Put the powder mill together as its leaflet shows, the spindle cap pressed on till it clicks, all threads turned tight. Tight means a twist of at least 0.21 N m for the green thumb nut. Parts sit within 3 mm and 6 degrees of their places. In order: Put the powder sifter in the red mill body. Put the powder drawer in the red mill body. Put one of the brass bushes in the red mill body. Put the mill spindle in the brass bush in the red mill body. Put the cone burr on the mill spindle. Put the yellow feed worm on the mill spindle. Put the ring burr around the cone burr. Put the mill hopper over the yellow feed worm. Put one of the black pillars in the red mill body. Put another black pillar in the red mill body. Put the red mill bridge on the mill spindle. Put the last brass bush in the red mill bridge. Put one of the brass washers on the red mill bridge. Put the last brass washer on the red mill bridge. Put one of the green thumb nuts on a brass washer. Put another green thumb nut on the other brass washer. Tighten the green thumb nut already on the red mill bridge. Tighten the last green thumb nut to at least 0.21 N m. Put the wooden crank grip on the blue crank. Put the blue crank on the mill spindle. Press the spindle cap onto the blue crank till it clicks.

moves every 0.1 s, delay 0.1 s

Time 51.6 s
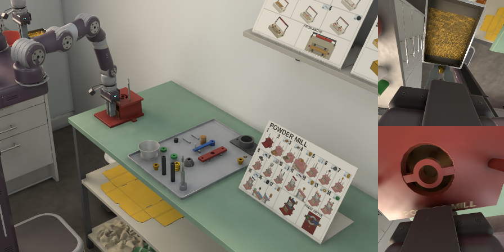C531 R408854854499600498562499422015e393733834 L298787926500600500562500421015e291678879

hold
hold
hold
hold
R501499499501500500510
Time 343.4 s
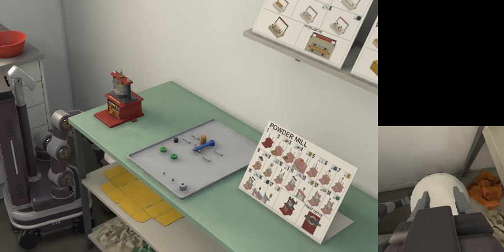C531 R416954951552574542563500422060e341880884 L408999999577537448555502583050e345981999

L491500499
L492500499
L493500499
L494500499
L494500499
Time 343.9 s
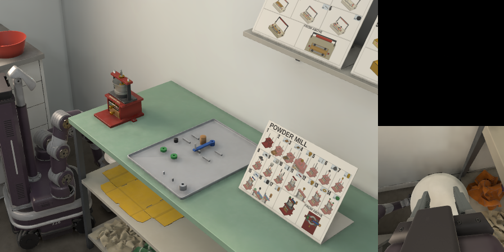C531 R416954951552574542563500422060e341880884 L405999999577537448555502583050e344980999

hold
L498500500
hold
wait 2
L500496500
L501493500499499502500
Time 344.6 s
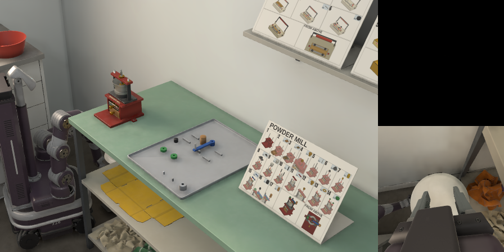C531 R416954951552574542563500422060e341880884 L403999999577537448555502583050e343979999

L507492500498498503500
L512494499497497503500
L516496499497495504500
L518496500496494505500
L520495499495494506500
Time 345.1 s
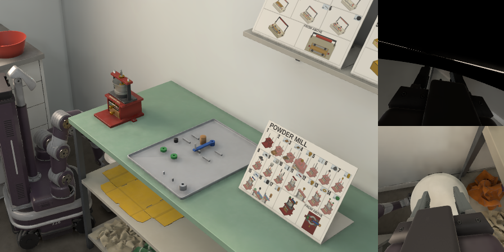C531 R416954951552574542563500422060e341880884 L408999999577540451550509586050e347976999

L522495499495493506500
L523496499495493506500
L523495499495493506500
L522495499495492507500
L522496498495493507500
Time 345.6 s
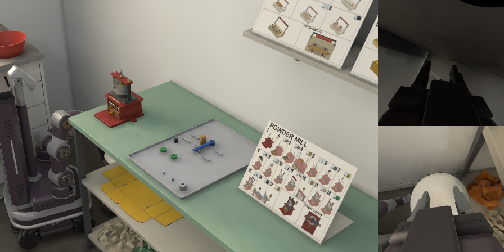C531 R416954951552574542563500422060e341880884 L419999999578544455539522590050e352973999

L520498497496495505500
L517499497498496503500
L515501496
L514502496500499500500
L511503496
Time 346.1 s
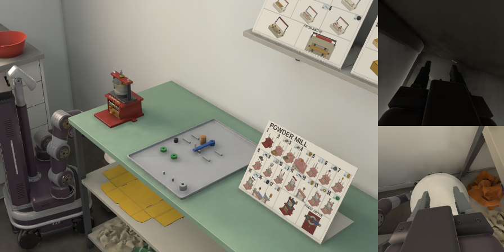C531 R416954951552574542563500422060e341880884 L430999997578547460529530591050e357974999

L509501497
L505500498
L502500499
hold
hold
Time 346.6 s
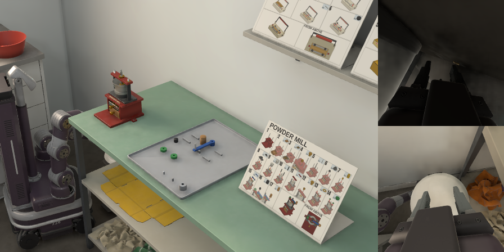C531 R416954951552574542563500422060e341880884 L433999996578547460528530591050e358976999

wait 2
L500500500
L500501500
L500501500
L500501500
L500501500
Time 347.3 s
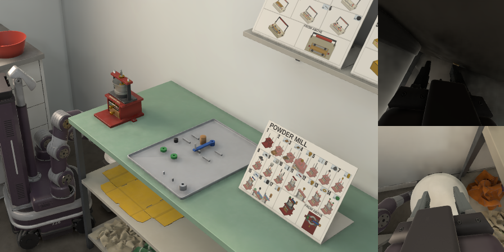C531 R416954951552574542563501422060e341880884 L433999996578547460528530591050e358977999

L499501500
L499501501
L500501500
L500502500
L500499500
